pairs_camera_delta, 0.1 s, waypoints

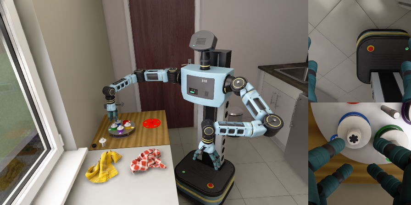R -298 122 1435, 7 91 42, 5 41 -91, 32, tips 19 -25 131, 19 24 131, -19 17 129, -19 -17 130. L 293 327 1085, 8 90 42, -76 -22 61, 112, tips 19 66 131, 19 -66 131, -19 -66 131, -19 66 131. Base. Camera 1493, -8 -90 -42

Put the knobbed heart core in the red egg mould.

R: position x=-38 y=+36 z=-117 rotation rx=-1.7 ry=-11.4 rz=+12.1 grip=+15 thumb thumb_x=+0 thumb_y=-6 thumb_z=+0 index index_x=+0 index_y=+8 index_z=+0 middle middle_x=+0 middle_y=+13 middle_z=+1 ring ring_x=+0 ring_y=-14 ring_z=+1 | L: position x=+0 y=+0 z=+0 rotation rx=+0.0 ry=+0.0 rz=+0.1 | base forward=+0 left=+0 turn_left=+0.0
